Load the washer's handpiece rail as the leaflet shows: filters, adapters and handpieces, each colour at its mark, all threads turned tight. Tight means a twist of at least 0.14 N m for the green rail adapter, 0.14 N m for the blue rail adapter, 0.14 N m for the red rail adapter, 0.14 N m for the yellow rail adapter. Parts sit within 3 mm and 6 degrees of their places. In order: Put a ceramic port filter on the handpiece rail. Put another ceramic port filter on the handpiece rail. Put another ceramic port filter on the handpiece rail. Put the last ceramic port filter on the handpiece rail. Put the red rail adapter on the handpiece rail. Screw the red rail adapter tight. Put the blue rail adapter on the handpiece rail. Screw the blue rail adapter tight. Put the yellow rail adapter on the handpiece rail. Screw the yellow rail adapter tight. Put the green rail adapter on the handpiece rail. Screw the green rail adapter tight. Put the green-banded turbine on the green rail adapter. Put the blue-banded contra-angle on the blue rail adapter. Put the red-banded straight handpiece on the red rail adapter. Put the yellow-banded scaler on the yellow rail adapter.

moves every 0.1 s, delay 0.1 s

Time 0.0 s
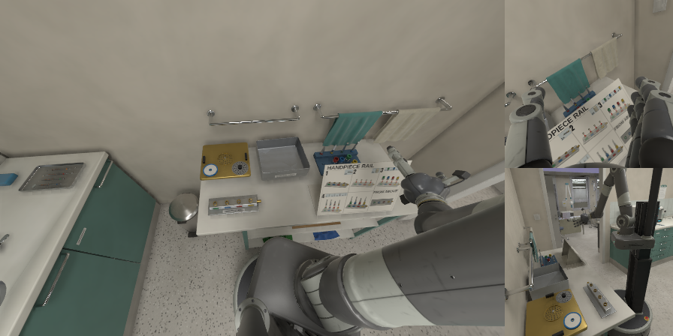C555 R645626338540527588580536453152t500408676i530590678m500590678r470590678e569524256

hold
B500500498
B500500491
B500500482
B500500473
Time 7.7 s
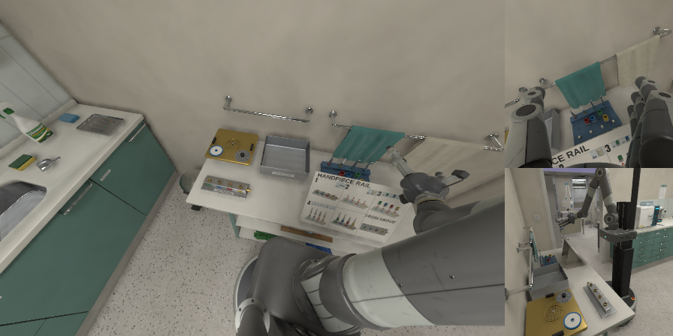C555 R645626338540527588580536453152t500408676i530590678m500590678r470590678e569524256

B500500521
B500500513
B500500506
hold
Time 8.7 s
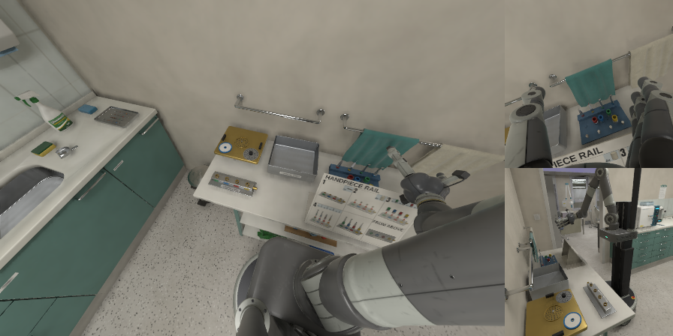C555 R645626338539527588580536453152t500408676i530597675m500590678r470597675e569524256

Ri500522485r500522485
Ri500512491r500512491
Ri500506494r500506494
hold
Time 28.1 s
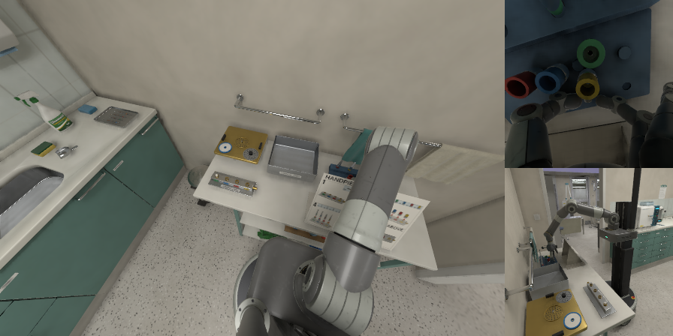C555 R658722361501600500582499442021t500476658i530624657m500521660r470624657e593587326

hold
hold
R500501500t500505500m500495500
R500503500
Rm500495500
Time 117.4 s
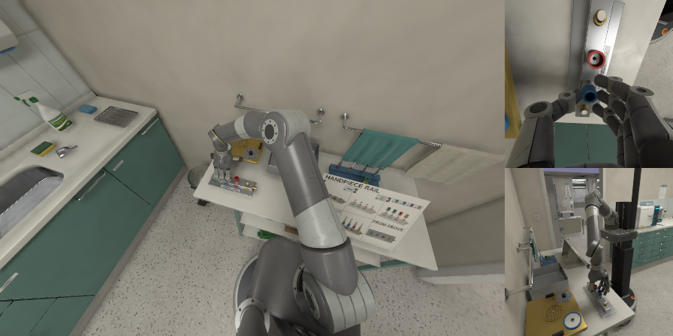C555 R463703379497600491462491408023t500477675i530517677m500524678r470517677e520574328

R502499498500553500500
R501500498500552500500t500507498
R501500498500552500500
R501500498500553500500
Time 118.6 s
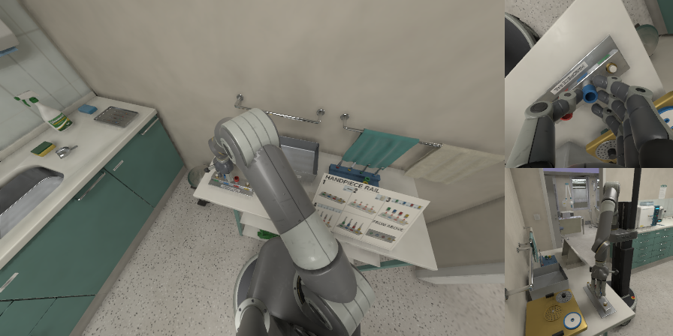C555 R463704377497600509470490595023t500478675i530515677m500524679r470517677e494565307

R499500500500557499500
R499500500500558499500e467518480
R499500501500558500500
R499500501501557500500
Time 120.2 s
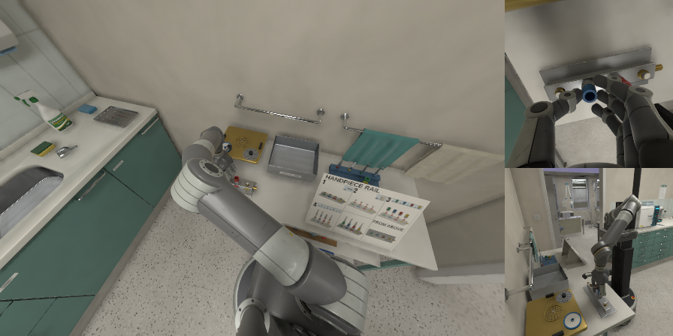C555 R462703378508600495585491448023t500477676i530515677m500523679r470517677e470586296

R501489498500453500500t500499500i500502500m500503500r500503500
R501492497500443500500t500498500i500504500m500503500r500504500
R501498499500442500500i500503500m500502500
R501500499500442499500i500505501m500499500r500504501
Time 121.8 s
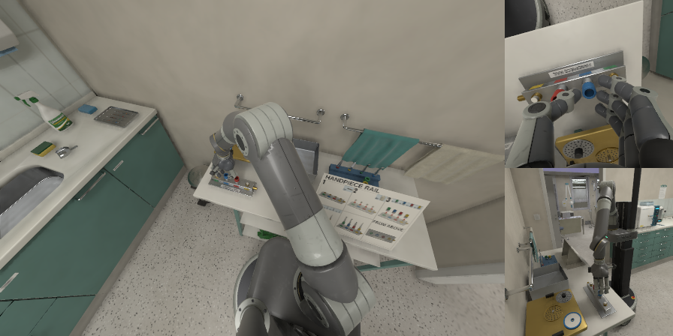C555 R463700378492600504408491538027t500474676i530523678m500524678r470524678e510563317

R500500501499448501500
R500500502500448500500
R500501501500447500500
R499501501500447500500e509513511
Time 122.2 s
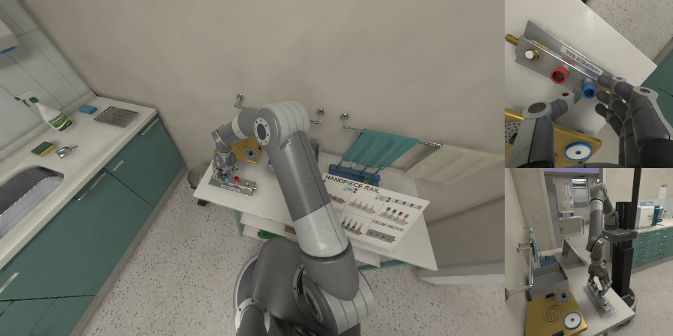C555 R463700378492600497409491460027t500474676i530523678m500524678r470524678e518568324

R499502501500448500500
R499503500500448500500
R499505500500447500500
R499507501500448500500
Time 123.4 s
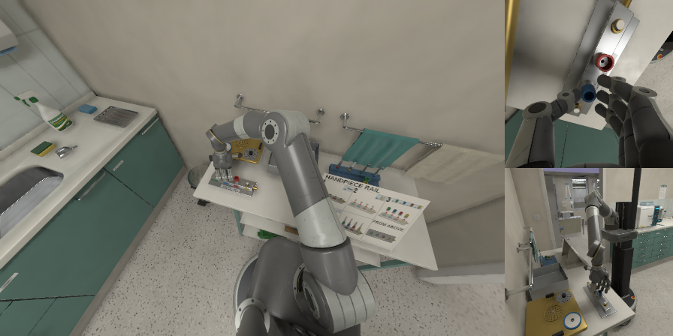C555 R463703378501600491508491401024t500476676i530521678m500523678r470522678e521577330

R500502500t500502499i500499500m500498499r500501500
R500502499500502500500t500505498i500499499m500496498r500500499
R501501499500504500500t500508498i500498499m500494499r500498499
R501500500500519500500t500510497i500497499m500493499r500497499
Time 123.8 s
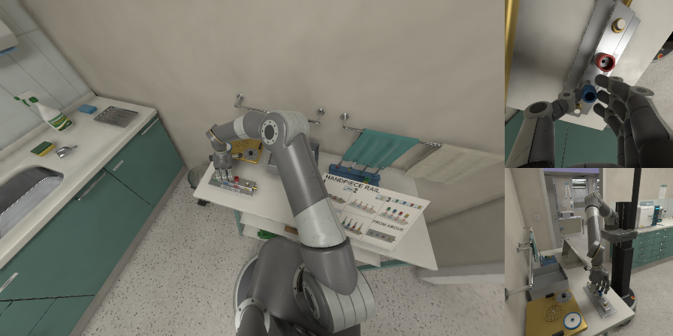C555 R462703379501600491506491401024t500477676i530518678m500524678r470521677e521577330

R501500499500539500500
R502500499500550500500m500493498
R502500498500553501500m500492498
R501500498500553501500e492486490
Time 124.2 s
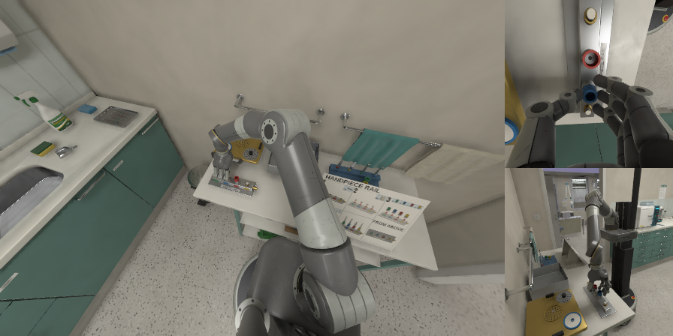C555 R463703379496600492450491414022t500479676i530516677m500524679r470518677e520573328

R501500498500553500500
R501500497500553500500
R500501497500553500500
R500500498500552500500
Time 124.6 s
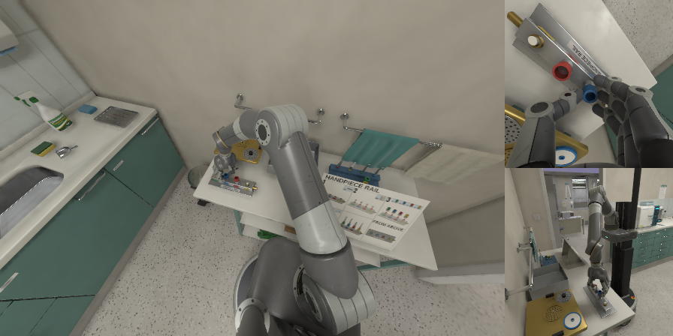C555 R463704378491600498403491477022t500479675i530516677m500524679r470518677e514567322

R500500498500552500500
R499500498500553500500
R499500498500554500500
R499500498501554500500
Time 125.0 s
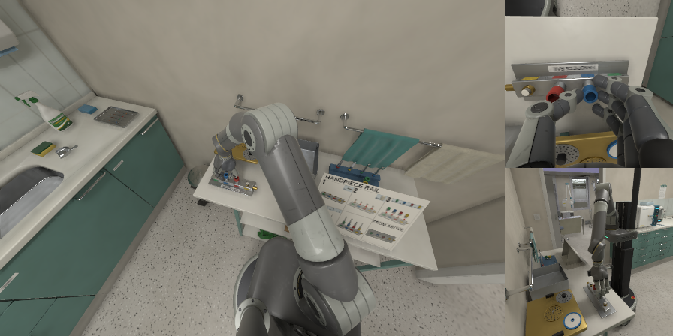C555 R463704378492600505417491555022t500479675i530516677m500525679r470518677e504564315

R498500499500555499500e465502477
R498500499500555499500t500507498i500499500m500490497r500499500
R498501500500556500500
R499501500501557500500
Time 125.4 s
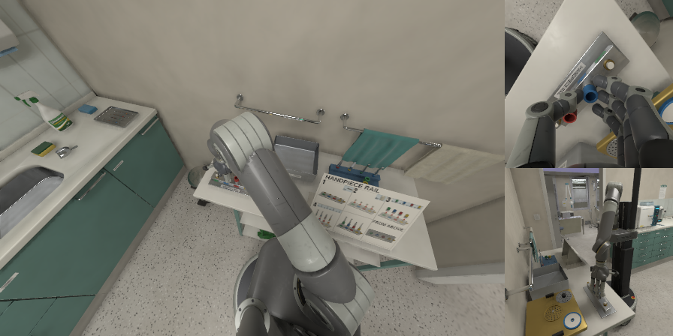C555 R463704377499600509486491599022t500479675i530515677m500525679r470518677e491566305

R499500500500557499500
R499501501500557499500
R500501501500558500500
R500500501501558500500
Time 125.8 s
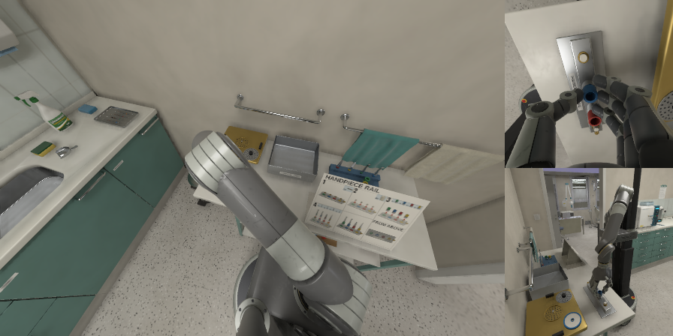C555 R462704377507600507567491574022t500479676i530515677m500525679r470517677e479574298

R500501501500558500500e479524490
R501501502500557500500
R502501501500557500500
R502500501500557500500
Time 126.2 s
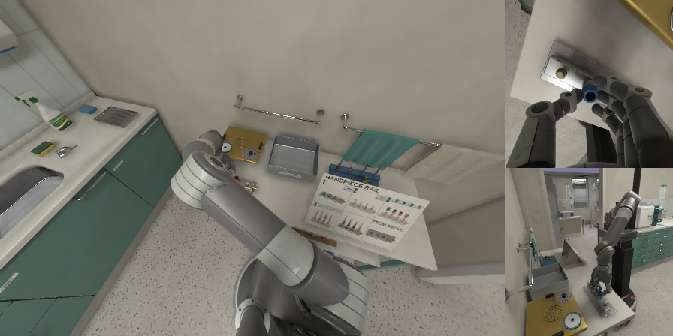C555 R462704378509600500599491495022t500479676i530515677m500524679r470517677e471584296

R502500501500540500500
R501501500500517500500
hold
hold
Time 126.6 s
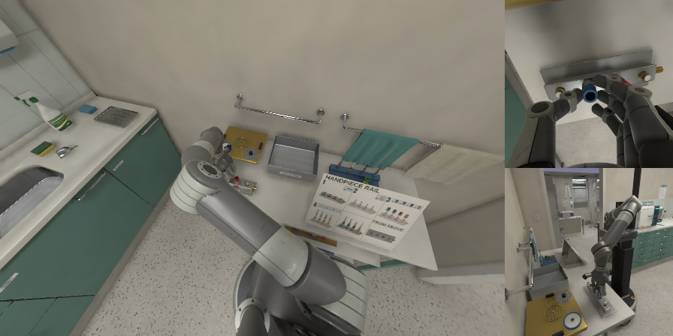C555 R462704378508600496586491450022t500479676i530515677m500524678r470517677e470588296

R501497499t500505498m500494498
R502494498500496500500t500501500m500499500
R502491498500476500500t500499500i500501500m500501500r500501500
R501489498500455500500t500499500i500503500m500503500r500503500
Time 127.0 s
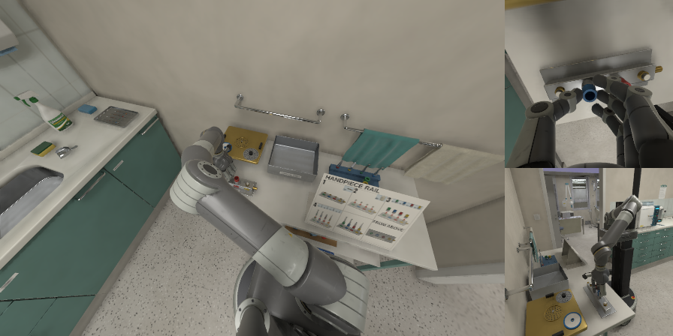C555 R462703378508600496589491456024t500477677i530515677m500524679r470517677e471585295

R501493498500446499500t500498499i500504500m500504500r500504500
R500498499500444499500m500502500
R500500499500445500500m500499500
R501499499500445500500i500504501r500502501
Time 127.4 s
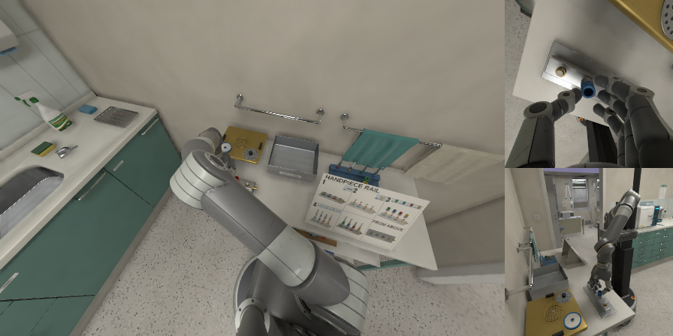C555 R462701378509600504593490535029t500475676i530518677m500527679r470521677e476575296

R502499499500445500500t500499500i500505501m500497500r500502501e519481507
R501499499500445500500r500502501
R501499499500445500500
R501499500499445500500r500502500
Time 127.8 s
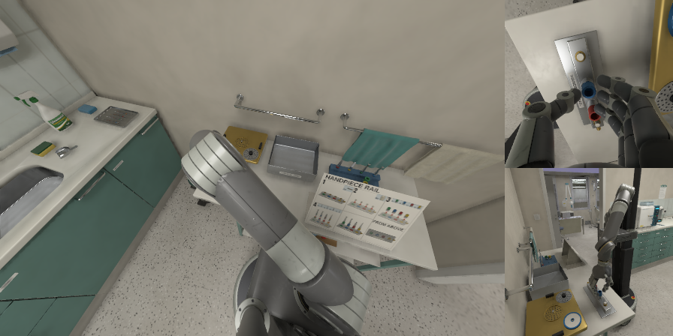C555 R462700377504599509535490593027t500474676i530523678m500525679r470523678e486566301

R502500500499445500500i500501500
R502500500500445500500r500501500
R501499501500445500500
R501499501499445500500
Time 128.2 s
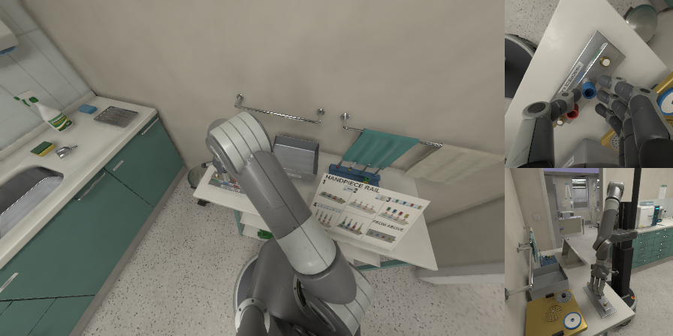C555 R463700377496600509453490588027t500474676i530524678m500524679r470524678e499562309

R501500501499446500500
R501500501500448500500e525503518
R501500501500448500500
R501500501499447500500
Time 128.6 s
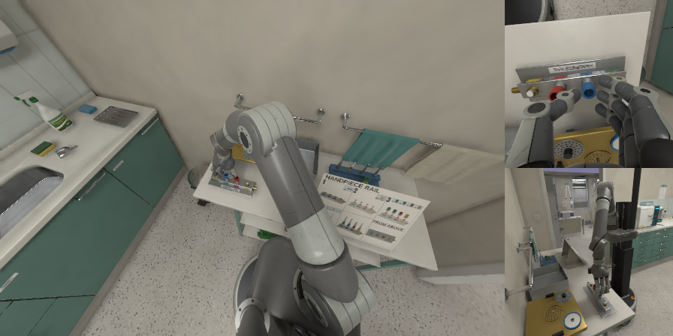C555 R463700378492600503404491525027t500474676i530524678m500524679r470524678e511564318

R501500502499448500500
R500500502499448500500
R499502500499448500500e511513513
R499503501500448500500
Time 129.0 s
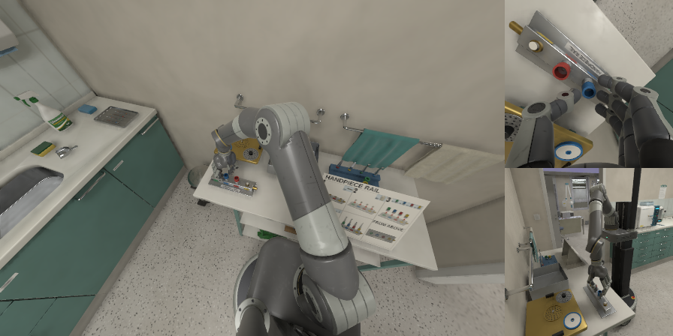C555 R463700378493600495415491448027t500474676i530524678m500524679r470524678e518569325

R499505501500447500500
R500507501500447500500
R499506500500460500500
R500503500500481500500
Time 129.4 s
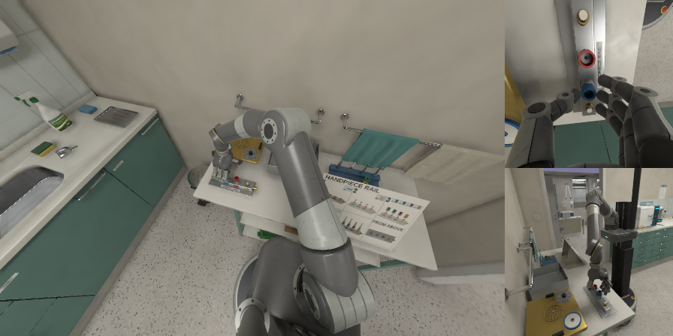C555 R463703378498600491477491403027t500474676i530524678m500524679r470524678e520575329

hold
Rm500500499
hold
R499501500t500508500i500492500m500490499r500492500
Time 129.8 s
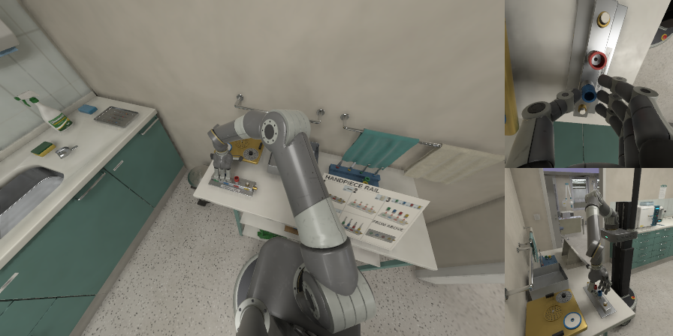C555 R463703378499600491486491401027t500474676i530524678m500524678r470524678e521576329

R500503500t500503499i500499500m500498500r500499500
R500503500t500510496i500496498m500495498r500496498
Rt500519492i500493497m500489496r500493497
R500502500500501500500t500525488i500488495m500484494r500489495
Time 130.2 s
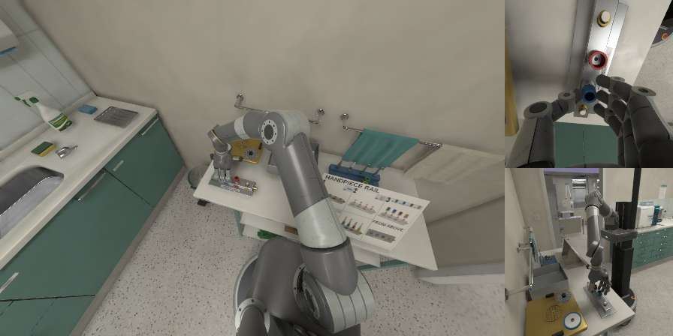C555 R463704379499600491486491401022t500478675i530518676m500524678r470519676e520576329

R500501499500503500500t500523490i500491497r500491497
R501501498500514500500t500523490i500493498m500480494r500493498
R501500498500532500500m500479493
R501500497500544500500i500497500m500478493
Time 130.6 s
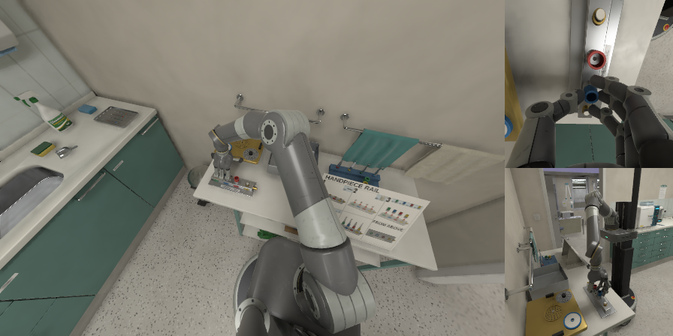C555 R463704379497600492463491408021t500482674i530508673m500526678r470509673e520575329

R501500497500549500500m500477493r500498500
R501500497500551500500m500476493e490486488
R501500497500552500500i500499500
R501500497500552500500
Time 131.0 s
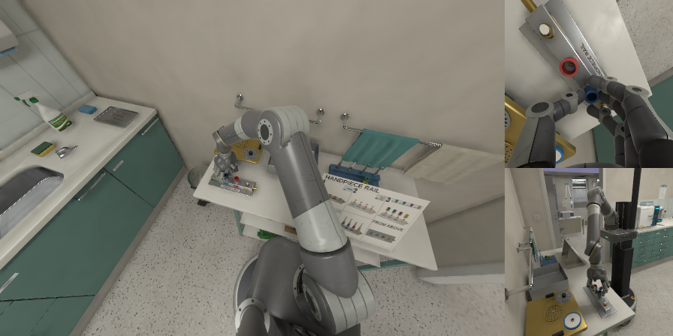C555 R464704379492600496409491459021t500482674i530507673m500526679r470507673e517570325

R500500497500552500500
R499500497501552500500t500521491i500499500m500474492r500499500
R498500497501552500500
R498500497500552499500e470494479
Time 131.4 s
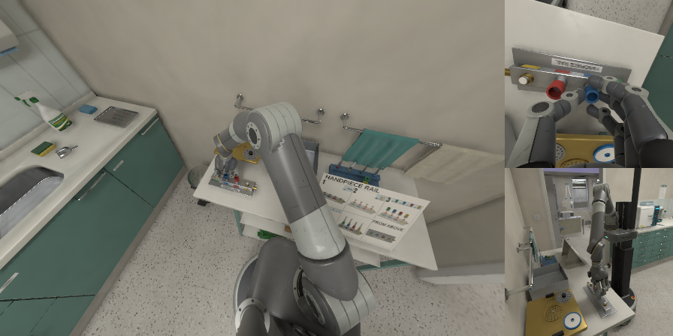C555 R464704378491599504407490535021t500482674i530506673m500526679r470506673e509565318

R498500498500551499500
R497501499500551500500t500521491i500499500m500472491r500499500
R497501499500551500500
R498500500500539499500
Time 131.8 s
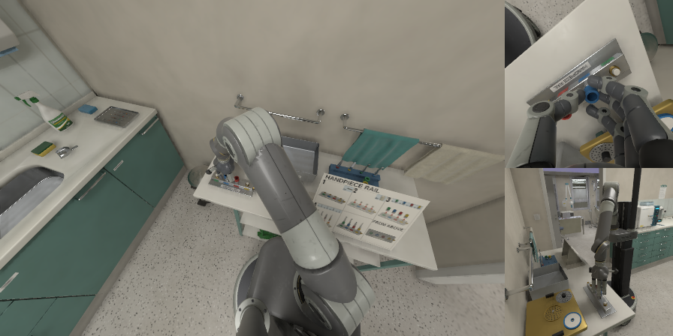C555 R463704377495600508450490586021t500483674i530505673m500527679r470506673e500564311

R499500501500519499500
Rt500522490i500499499m500471490r500499500
hold
hold
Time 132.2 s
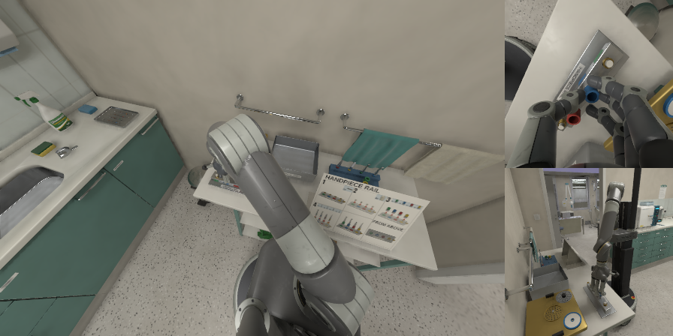C555 R463704377498600509475490596021t500483675i530505673m500527679r470505673e493565307

R500501501500507500500
R500501501500515500500
R500501501500518500500
R500501501500518500500
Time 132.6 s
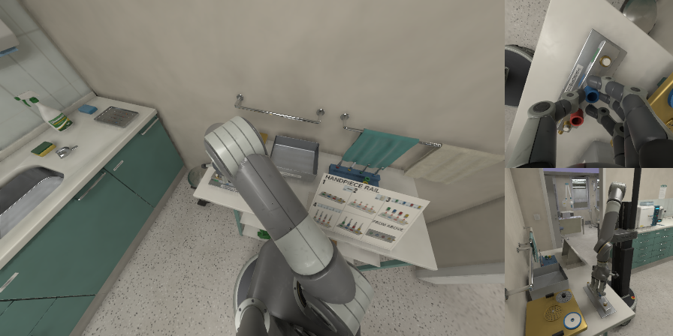C555 R463704377499599510492490599021t500483675i530504672m500527679r470505673e491566305

R500501501500517500500
R500501501499518500500
R500500501499518500500e487508493
R500501501500518500500
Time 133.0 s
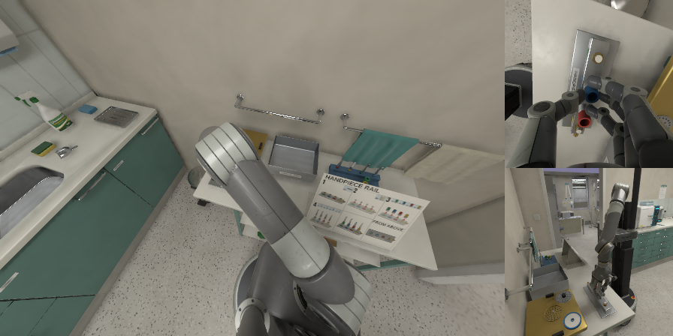C555 R462704376502600509518490598021t500483675i530504672m500527679r470505673e486568302

R500501501500518500500
R500501501500518500500
R501501501500514500500
R501501501499509500500t500521491m500469489
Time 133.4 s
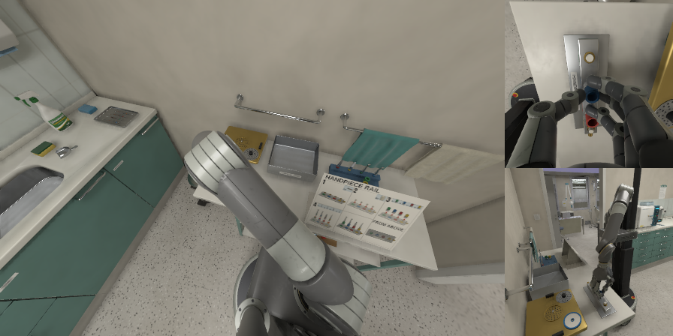C555 R461704377504599510541490591021t500483675i530504672m500527680r470505673e482570299

R502501501499507500500
R503501500500507500500
R503501500500507499500
R503501500499507499500
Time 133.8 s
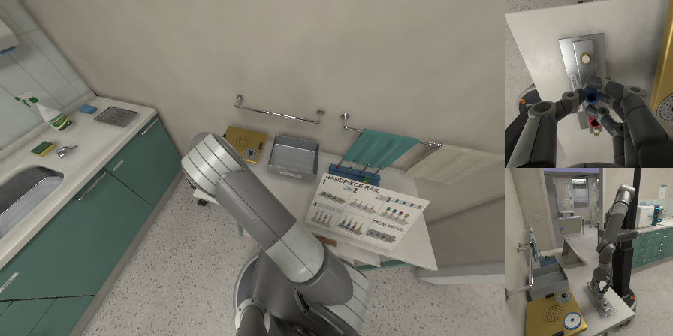C555 R461704377505599509549490586021t500483675i530504672m500527680r470505673e481571299

R501500500500499500500
Rt500519492i500500501
hold
R500500500500501500500
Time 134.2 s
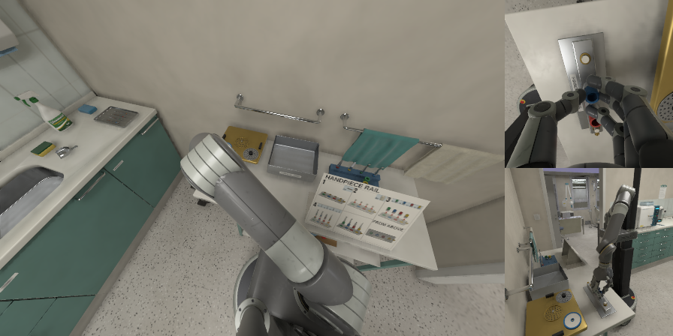C555 R461704377505599509548490587021t500483675i530504673m500527680r470505673e481571299

hold
R501500500
R502500501499505500500t500518493
R503501501499512500500t500517493
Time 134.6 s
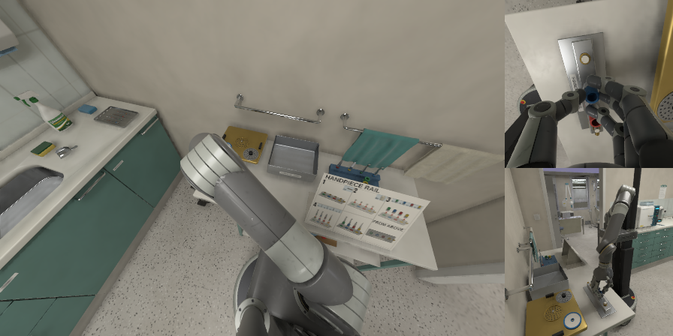C555 R461704377505600509551490586021t500483675i530504673m500527680r470505673e481571299

R503501501499515500500m500470489r500501501
R502501501499515500500t500517493i500501500m500471489
R501501501500511500500t500516493
hold
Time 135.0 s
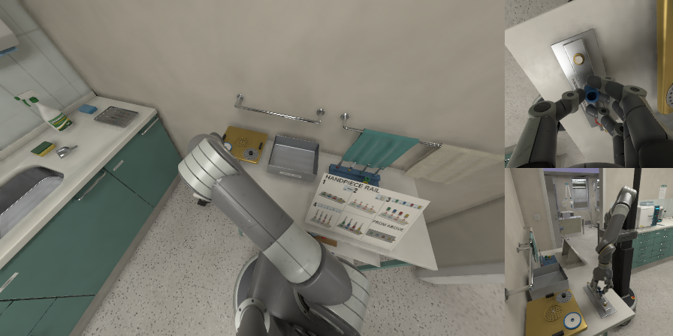C555 R461704377506600507566491574021t500483675i530505673m500527680r470505674e479573298

Rt500516494i500501501
hold
R500500500500500500500
hold
hold
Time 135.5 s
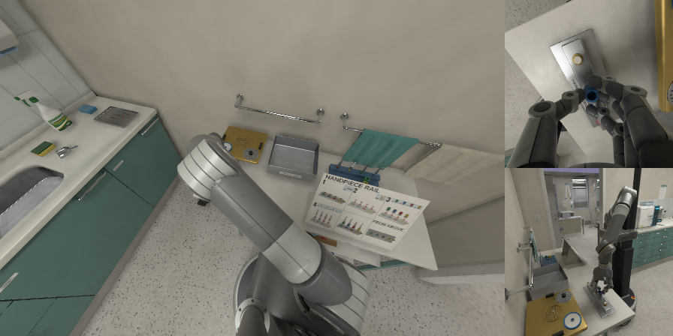C555 R461704377506600507566491575021t500483676i530506674m500526680r470506674e479573298

hold
R500500500500503500500t500515494m500477492
R501501501500513500500t500507497m500487496
R501502502500521500500t500499500m500499500
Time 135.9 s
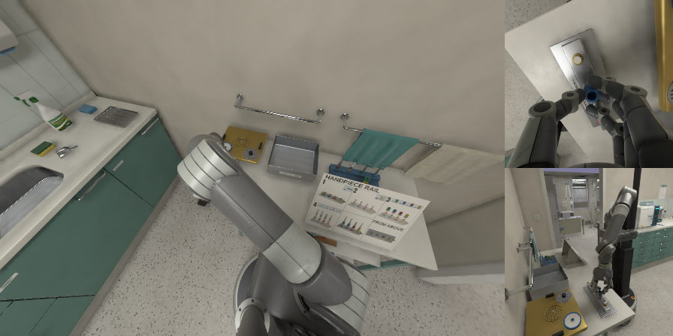C555 R461704377506600506571491569021t500482676i530506674m500527680r470506674e478574298

R500501502500516500500t500499500i500502500m500501500r500502500
Rt500498500i500504500m500503500r500503500
Rt500497499i500505500m500504499r500505500
R501499500t500492500i500513502m500507499r500513502
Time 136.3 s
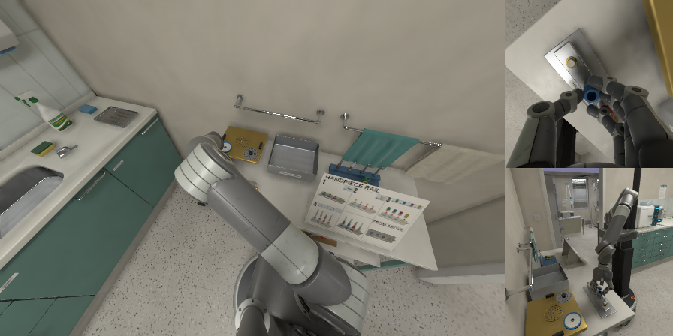C555 R461704377507600505580491559027t500479676i530509674m500529680r470508674e477576297

R502492500500499500500t500491500i500514503m500503499r500515503
R503485499500496500500t500493500i500513503m500498499r500513503
R505486498500491500500t500497500i500508502m500494499r500508502
R508491497500486500500m500494499r500505501
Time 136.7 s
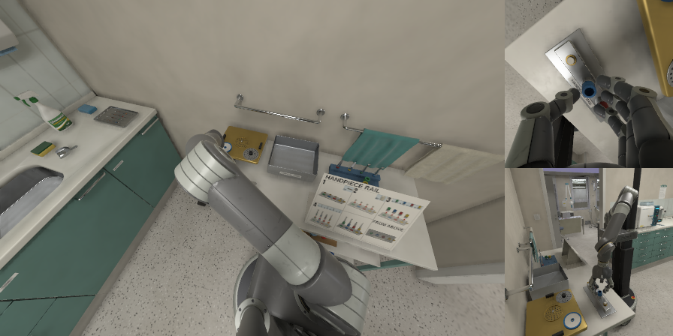C555 R463699377507600506576491564036t500471676i530523677m500530678r470523677e479571296

R510496497500484500500t500501500i500503501m500496500r500503501
R509497498500483500500
R508497497500483500500i500501500
R509498497500484500500
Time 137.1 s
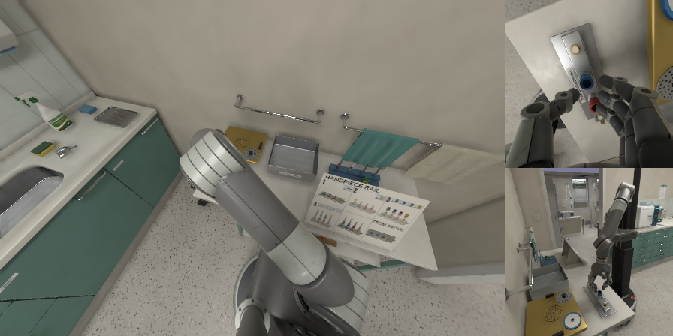C555 R466698376505600507560491580032t500471676i530526678m500527678r470526678e482567297

R508498497500484500500
R509499498500484500500
R509499498500484500500
R508499497500483500500
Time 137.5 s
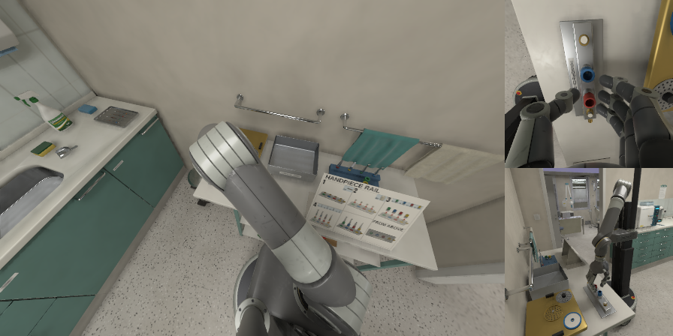C555 R470698375503600509535491593031t500472676i530526678m500526678r470526678e489562299

R508499498500483500500
R509499497500484500500
R510500497500484500500
R511501497500484500500
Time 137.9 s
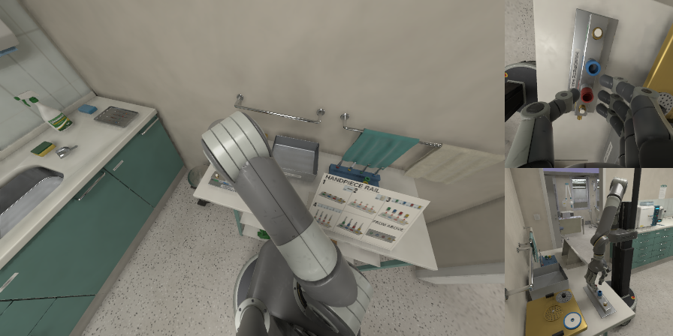C555 R474697374501600510510490599031t500472676i530526678m500526678r470526678e494558301

R510504497499486500500
R509506497499490500500
R506504499500495500500
R502501499
